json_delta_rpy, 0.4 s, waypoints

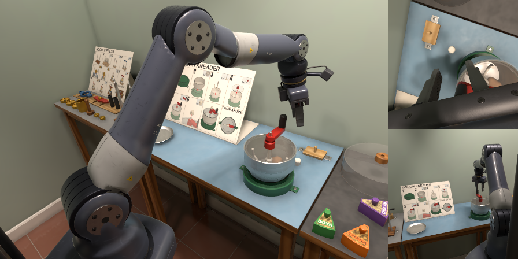R 527 -394 978, 7 -18 -98, -98 -19 -3, 44. Base. Camera -202 -328 1390, 79 30 -53, 29 -95 -11

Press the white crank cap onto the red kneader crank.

{"arm": {"position": {"x": 13.8, "y": -42.0, "z": -61.9}, "rotation": {"roll": 13.5, "pitch": 3.0, "yaw": -8.7}}, "base": {"forward": 0.0, "left": 0.1, "turn_left": 0.0}}
